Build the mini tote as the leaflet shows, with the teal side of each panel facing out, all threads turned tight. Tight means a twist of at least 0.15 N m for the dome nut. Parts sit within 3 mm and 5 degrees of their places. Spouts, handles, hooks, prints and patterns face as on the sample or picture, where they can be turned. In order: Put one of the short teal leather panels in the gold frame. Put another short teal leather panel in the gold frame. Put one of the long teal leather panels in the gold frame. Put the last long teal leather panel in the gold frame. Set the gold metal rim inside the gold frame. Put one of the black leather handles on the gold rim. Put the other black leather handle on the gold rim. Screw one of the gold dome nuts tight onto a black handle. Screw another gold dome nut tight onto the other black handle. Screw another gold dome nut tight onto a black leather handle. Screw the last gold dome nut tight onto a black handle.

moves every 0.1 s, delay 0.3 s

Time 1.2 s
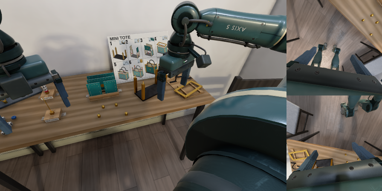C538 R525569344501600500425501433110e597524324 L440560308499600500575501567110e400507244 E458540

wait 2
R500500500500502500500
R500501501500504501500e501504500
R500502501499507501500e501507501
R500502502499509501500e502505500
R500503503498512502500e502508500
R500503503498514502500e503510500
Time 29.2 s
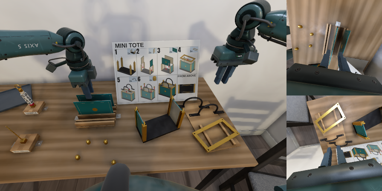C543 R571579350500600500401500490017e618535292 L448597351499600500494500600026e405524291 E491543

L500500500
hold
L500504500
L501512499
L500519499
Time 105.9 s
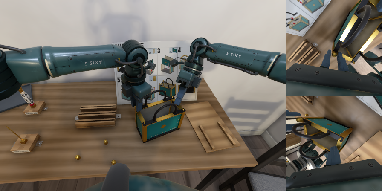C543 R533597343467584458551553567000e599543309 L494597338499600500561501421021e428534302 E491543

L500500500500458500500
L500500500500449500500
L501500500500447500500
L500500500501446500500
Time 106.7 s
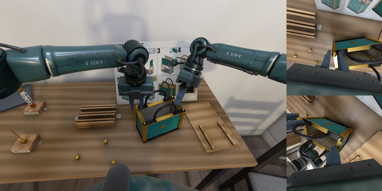C543 R533597342467584458551554567000e599543309 L494597338498600501599502510021e429533302 E491543

L500501500500447499500
L500500501500446499500
L500500500501447500500e502493500
L501500500501447500500
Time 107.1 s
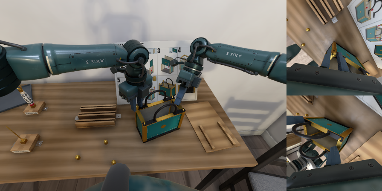C543 R533597343467584458551554567000e599543309 L495597338498600500563501578021e430532302 E491543

L501500500500447500500
L500500501500446500500
L500500501500447500500
L500500500500447500500
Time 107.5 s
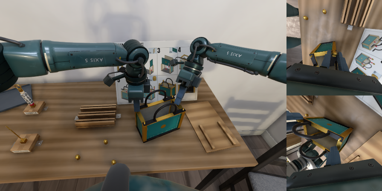C543 R533597343467584458551554567000e599543309 L495597338499600500488499599021e430529302 E491543

L500501500500446500500
L500501500500446500500
L500500500500447500500
L500500500501447500500e501492499
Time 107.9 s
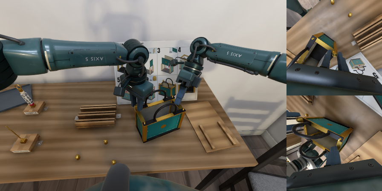C543 R533597343467584458551553567000e599543309 L495597338499600500421499561021e430528302 E491543

L500500500501447500500
L500500501500447500500
L501500501500447500500
L501500500500446500500
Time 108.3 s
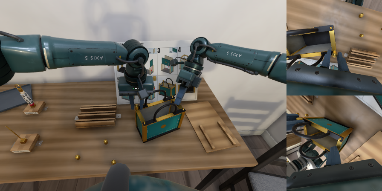C543 R533597342467584458551553567000e599543309 L495597338499600501401499485021e430526302 E491543

L500500500500450500500
L500501500500469500500
hold
hold
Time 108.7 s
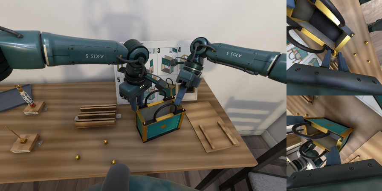C543 R533597342467584458551554567000e599543309 L495597338499600500441500419021e431524302 E491543

hold
L500500501500500500479
hold
hold
hold
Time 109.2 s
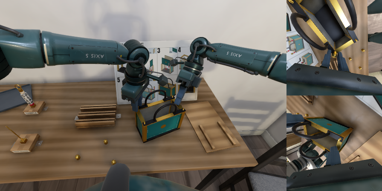C543 R533597343467584458551553567000e599543309 L495597338499600500457500410021e432523302 E491543

L500500500500512500500
L500500500500532500500
L500500501500547500500
L500500501500551500500
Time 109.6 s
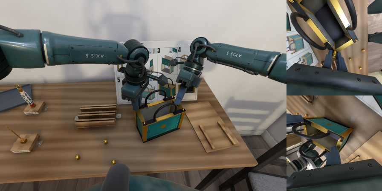C543 R533597343467585458551553567000e599543309 L495597338498600500455500411015e432523302 E491543

L501500501500551500500
L501500500499552500500
L501500500499552500500e500501500
L501501500499552500500
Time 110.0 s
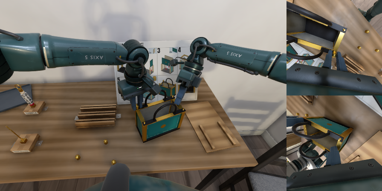C543 R533597343467585458551553567000e599543309 L494597338499600501409499458015e431525302 E491543

L501500500500552500500
L501501500500551500500
L502500500500552500500
L502500500499553500500
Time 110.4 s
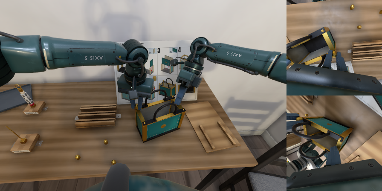C543 R533597343467585458551553567000e599543309 L494597338499600500406499534015e430526302 E491543

L502500500499553500500
L502501499499553500500
L502500499499553500500
L501500499499553500500
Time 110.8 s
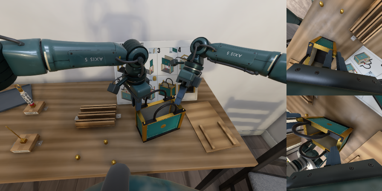C543 R534600342467585458552553567000e600546308 L495600338498600500456499590014e430532302 E491543

L501500499499553500500
L500501499499553500500
L500501499500547500500
L500501500500540500500
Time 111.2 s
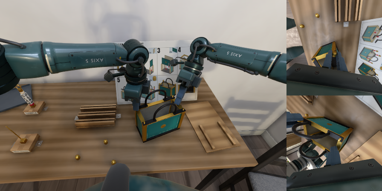C543 R534600342467584458552554567000e600546308 L495600338498600500531500595015e430534302 E491543

L500501500499529500500
L500501500499519500500
L500500500500511500500
L500500500500505500500
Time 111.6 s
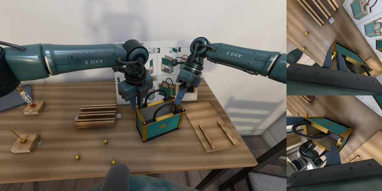C543 R533597343467585458551553567000e599543309 L495597338499600501581501558015e429532302 E491543

hold
hold
L500500501500501500511
hold
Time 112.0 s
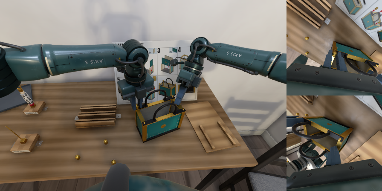C543 R533597343467585458551553567000e599543309 L495597338499600500589501546014e429532302 E491543

hold
L500501500
hold
hold
hold
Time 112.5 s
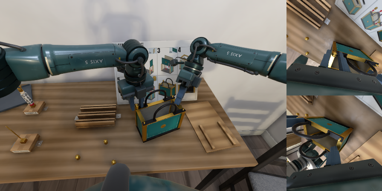C543 R533597343467585458551553567000e599543309 L495597338499600500589501546025e429532302 E491543

L500489500
L499479499500498500509
L491479494500487500500
L481487489500474500500e480486494
L474498485500466500500
L471508482500462500500
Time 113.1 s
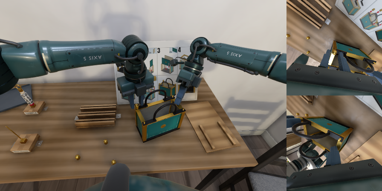C543 R534600342467585458552553567000e600546308 L495596337499600500589501546030e429533302 E491543

L470512481500460500500
L469513481500460500500
L470513481499459500500
L470513482499459500500
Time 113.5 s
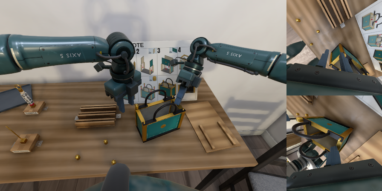C543 R533597343467585458551553567000e599543309 L484591331499600501558500581034e417527298 E491543

L470513482500460500500e472500483
L470513481500460500500e471501481
L470513481500460500500e472503480
L470513482500460500500e474502479
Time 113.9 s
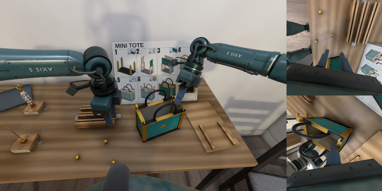C543 R533597343467585458551553567000e599543309 L471596323499600500501500600034e404528292 E491543

L470513482500459500500
L470513482499459500500
L470513481499460500500
L472514483500463500500
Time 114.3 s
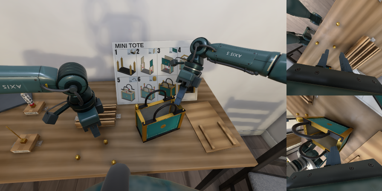C543 R533597343467585458551553567000e599543309 L458602314499600500444499583034e392529283 E491543

L477517486500469500500
L483520489500477500500
L490521494500487501500
L496518498500494501500
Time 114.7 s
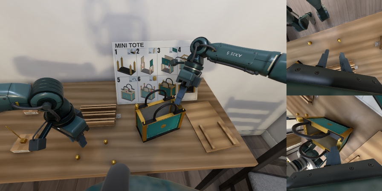C543 R533597343467585458551553567000e599543309 L445608306500600500407500538034e381532272 E491543

L499511500e502501503
hold
hold
L500500500
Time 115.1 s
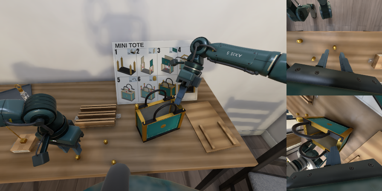C543 R533597343467585458551553567000e599543309 L440616303499600500401499515034e378536268 E491543

L500501500
L500507500
L500514500
L500518501
L500520500
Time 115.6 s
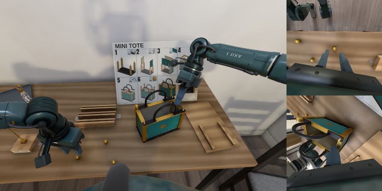C543 R533597343467585458551553567000e599543309 L440618303499600500401499515034e379536269 E491543

L499518500
L500514500499500499500
L500508501
L500503500500500500500
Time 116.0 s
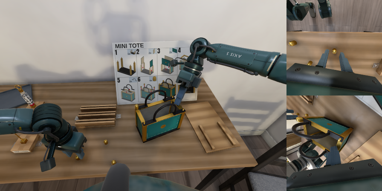C543 R533597343467585458551553567000e599543309 L440625303499600500401499515034e380540270 E491543

hold
L500500500500500500466
hold
hold
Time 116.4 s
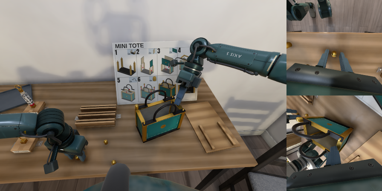C543 R533597343467585458551553567000e599543309 L440629303500600499401500515034e380542271 E491543

hold
hold
hold
hold
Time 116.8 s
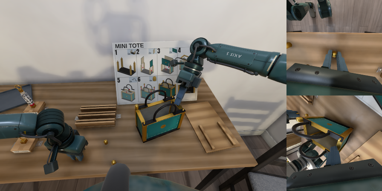C543 R533597343467585458551553567000e599543309 L440629303500600499401500515015e380542271 E491543

hold
L500490500500493500500
L502479501500485500500
L511471504500477500500
Re500502500 L523468506500471500500e511487515
L534470510500470500500e521486526
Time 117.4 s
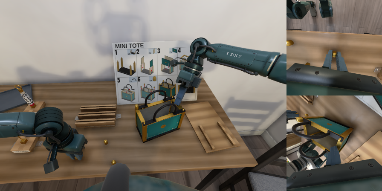C543 R534600342467585458552553567000e600546308 L441629303500600499400500508015e380544270 E491543

L541475512500471500500
L544478513500471500500
L545478512500471500500
L545478512500471500500
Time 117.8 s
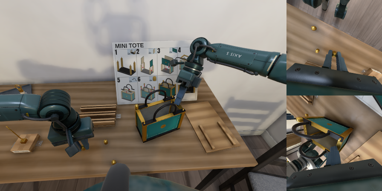C543 R533597343467585458551553567000e599543309 L451613306500600500406500467015e384536276 E491543

L544478512500471500500
L544478513500471499500
L545478513500471499500e541487520
L544478513500472500500
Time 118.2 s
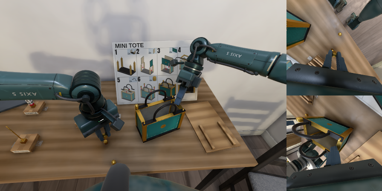C543 R533597343467585458551553567000e599543309 L470603312499600500428499431015e398533289 E491543

L543479513500472500500
L539484511500475499500
L532492509500479499500
L520503506500487500500
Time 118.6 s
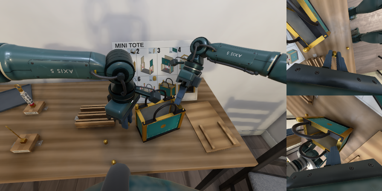C543 R533597343467585458551553567000e599543309 L490593317499600500463499407015e416527298 E491543

L509512503500494500500
L502511501
hold
hold
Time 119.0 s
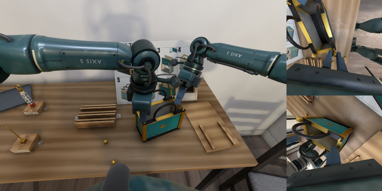C543 R533597343467584458551553567000e599543309 L501591320499600500489500401015e429526302 E491543

L500500500500500500500
L500501500
L500503501
L500505501
L500506500
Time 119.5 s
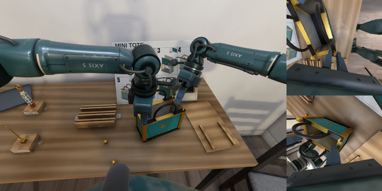C543 R533597343467585458551553567000e599543309 L502593320499600500490500401015e429527302 E491543

L500505500
L500505500
L500504501
L500503501
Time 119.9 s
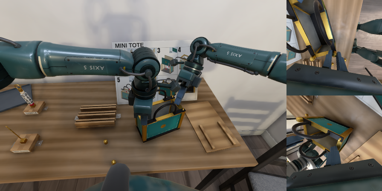C543 R533597343467585458551553567000e599543309 L502595320499600500490500401015e430528302 E491543

hold
hold
L500502501500523500500
L500502501500546500500
L500502501500555500500
